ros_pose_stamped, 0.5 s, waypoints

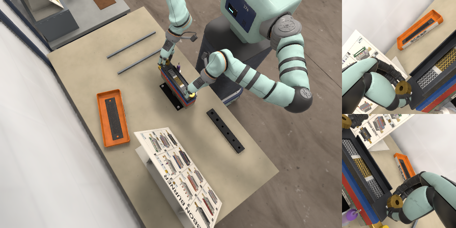R 513 22 165, 0 0 -100, 95 32 0, 21, tips 13 22 104, 18 56 105, 4 56 105. L 504 212 166, 0 0 -100, -100 -8 0, 22, tips 13 -22 104, 18 -57 105, 4 -57 105. Base. Camera 780 454 940, -18 -26 -95, -85 53 2
right_pose: {position: {x: 0.5130, y: 0.0217, z: 0.1648}, orientation: {x: -0.584, y: -0.812, z: 0.001, w: 0.001}}
right_gripper: {position: 0.0214}
right_thumb: {thumb_x: 0.0129, thumb_y: 0.0223, thumb_z: 0.1041}
right_index: {index_x: 0.0181, index_y: 0.0562, index_z: 0.1051}
right_middle: {middle_x: 0.0036, middle_y: 0.0565, middle_z: 0.1048}
left_pose: {position: {x: 0.5039, y: 0.2122, z: 0.1659}, orientation: {x: -0.735, y: 0.678, z: -0.002, w: 0.000}}
left_gripper: {position: 0.0220}
left_thumb: {thumb_x: 0.0126, thumb_y: -0.0221, thumb_z: 0.1037}
left_index: {index_x: 0.0183, index_y: -0.0568, index_z: 0.1052}
left_middle: {middle_x: 0.0037, middle_y: -0.0566, middle_z: 0.1047}
base: {forward: 0.0000, left: 0.0000, turn_left: 0.000}

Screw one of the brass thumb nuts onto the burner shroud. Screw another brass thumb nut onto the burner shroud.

right_pose: {position: {x: 0.5137, y: 0.0218, z: 0.1633}, orientation: {x: -0.584, y: -0.812, z: 0.001, w: 0.001}}
right_gripper: {position: 0.0065}
right_thumb: {thumb_x: 0.0140, thumb_y: 0.0358, thumb_z: 0.1002}
right_index: {index_x: 0.0173, index_y: 0.0466, index_z: 0.1023}
right_middle: {middle_x: 0.0039, middle_y: 0.0518, middle_z: 0.1031}
left_pose: {position: {x: 0.5040, y: 0.2126, z: 0.1634}, orientation: {x: -0.734, y: 0.679, z: -0.002, w: 0.000}}
left_gripper: {position: 0.0073}
left_thumb: {thumb_x: 0.0135, thumb_y: -0.0343, thumb_z: 0.1003}
left_index: {index_x: 0.0173, index_y: -0.0479, index_z: 0.1028}
left_middle: {middle_x: 0.0038, middle_y: -0.0536, middle_z: 0.1034}
base: {forward: 0.0000, left: -0.0001, turn_left: 0.000}
